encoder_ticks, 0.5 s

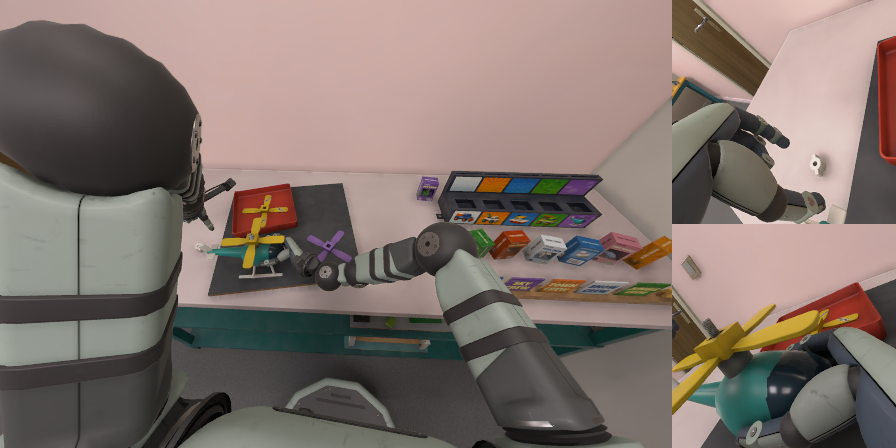R joints 94 -12 34 84 -41 33 10, 449 255 73, -19 97 -18, 98 20 0, 66, tips 13 0 104, 17 77 105, 3 80 106, -10 76 102. L joints 149 -13 -30 122 2 -5 53, 461 406 160, 11 1 -99, -41 -91 -5, 33, tips 12 -8 105, 13 -70 106, 6 -36 62, -9 -34 55. Torso joints 661. Base. Head 8 49. Camera 131 12 591, 65 9 -76, 14 -99 0
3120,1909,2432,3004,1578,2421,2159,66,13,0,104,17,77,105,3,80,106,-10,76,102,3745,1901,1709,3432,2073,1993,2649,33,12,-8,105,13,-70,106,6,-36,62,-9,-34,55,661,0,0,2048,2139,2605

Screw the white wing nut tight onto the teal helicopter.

3121,1909,2433,3005,1580,2421,2161,51,15,30,102,16,60,105,3,71,105,-9,72,103,3569,1981,1725,3118,2254,1506,3032,33,12,-7,104,13,-70,106,6,-36,62,-9,-34,54,661,0,0,2048,2139,2605
